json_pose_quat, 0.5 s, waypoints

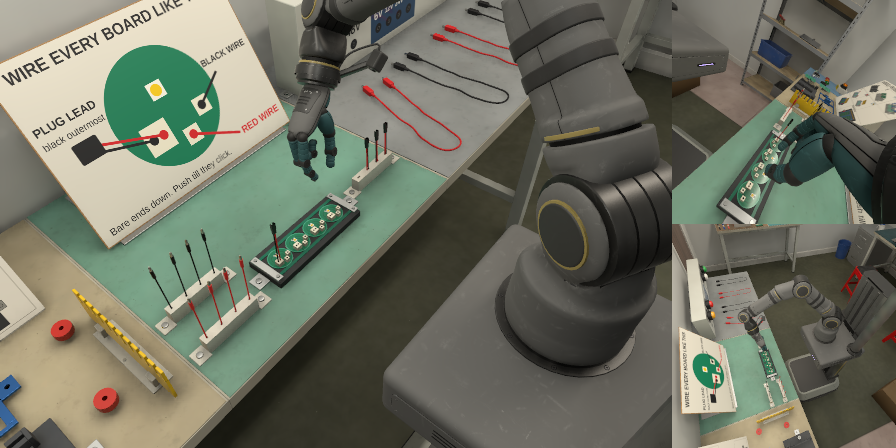R 439 -11 125, -27 1 -96, -3 100 2, 13, tips 13 21 104, 13 57 105, 6 36 62. Base. Camera 18 404 635, 47 -49 -73, -75 -66 -4
{"arm": {"position": [0.439, -0.011, 0.125], "rotation": [0.139, 0.019, -0.990, -0.009], "gripper": 0.013, "thumb": [0.013, 0.021, 0.104], "index": [0.013, 0.057, 0.105], "middle": [0.006, 0.036, 0.062]}, "base": [0.000, 0.000, 0.000]}

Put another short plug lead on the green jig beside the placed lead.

{"arm": {"position": [0.446, -0.053, 0.125], "rotation": [0.161, 0.326, -0.926, 0.100], "thumb": [0.013, 0.022, 0.104]}}
